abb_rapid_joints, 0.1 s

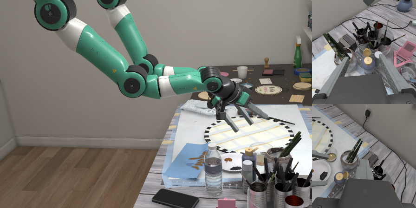R joints -15 35 60 21 -51 -38, 570 21 307, 60 45 -66, 67 -73 12, 0. L joints 1 14 74 36 -50 -50, 496 101 229, 64 -44 -63, -57 -82 0, 70. Torso joints 554. Base. Camera 629 -1167 827, -32 88 -36, 95 30 -9
T_ROB_R: MoveAbsJ [-14.8,34.8,60.5,21.0,-50.6,-37.8], vmax, fine, tool0;
T_ROB_R: g_MoveTo 0.0;
T_ROB_L: MoveAbsJ [1.4,14.3,74.2,36.5,-50.0,-50.2], vmax, fine, tool0;
T_ROB_L: g_MoveTo 70.0;
Set_torso [554.3];
Set_base [0.0,0.0,0.0];

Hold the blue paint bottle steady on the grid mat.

T_ROB_R: MoveAbsJ [-15.8,36.4,57.8,22.3,-50.3,-40.3], vmax, fine, tool0;
T_ROB_L: MoveAbsJ [1.8,14.6,72.7,39.4,-50.5,-54.0], vmax, fine, tool0;
Set_base [-0.2,0.2,0.0];
